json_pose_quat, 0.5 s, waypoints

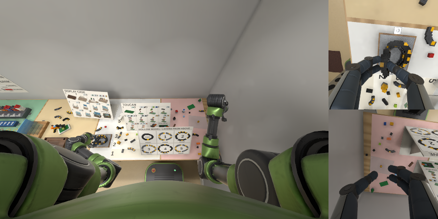R 451 -340 336, 0 0 -100, -21 98 0, 23, tips 0 -21 146, 12 19 147, -12 19 147. L 333 577 99, -1 0 -100, 100 1 -1, 12, tips 0 16 146, 12 -13 147, -12 -13 147. Base. Head 0 59. Camera 101 2 1029, 51 0 -86, 0 -100 0
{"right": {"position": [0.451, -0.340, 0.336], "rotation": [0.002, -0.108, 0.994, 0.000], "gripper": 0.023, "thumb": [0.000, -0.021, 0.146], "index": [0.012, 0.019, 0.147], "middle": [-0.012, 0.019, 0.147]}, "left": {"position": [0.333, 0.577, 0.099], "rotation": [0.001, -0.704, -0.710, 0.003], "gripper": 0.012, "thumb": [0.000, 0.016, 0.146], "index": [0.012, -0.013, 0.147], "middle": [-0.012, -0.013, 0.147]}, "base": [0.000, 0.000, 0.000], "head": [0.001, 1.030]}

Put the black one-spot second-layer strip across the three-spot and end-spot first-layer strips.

{"right": {"position": [0.451, -0.341, 0.336], "middle": [-0.012, 0.020, 0.147]}, "left": {"position": [0.335, 0.575, 0.064], "rotation": [0.005, -0.701, -0.713, 0.007], "gripper": 0.000, "thumb": [0.000, 0.009, 0.144], "index": [0.012, -0.009, 0.146], "middle": [-0.012, -0.009, 0.146]}}
